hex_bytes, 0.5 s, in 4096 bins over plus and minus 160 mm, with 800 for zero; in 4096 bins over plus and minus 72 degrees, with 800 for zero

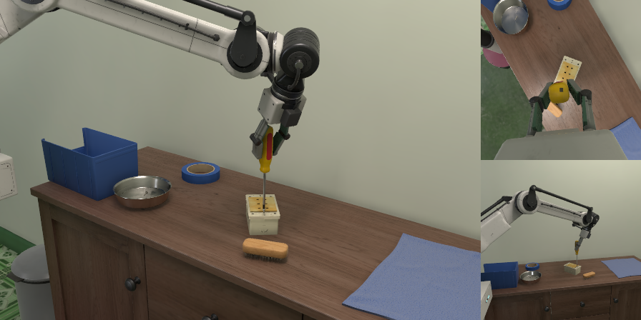R 57 374 1050, -22 91 35, 84 0 54, 28. Base. Camera 576, 0 35 94, 100 -1 0

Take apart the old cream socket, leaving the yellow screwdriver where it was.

7F97EB7FA98E80C499FFF800800800
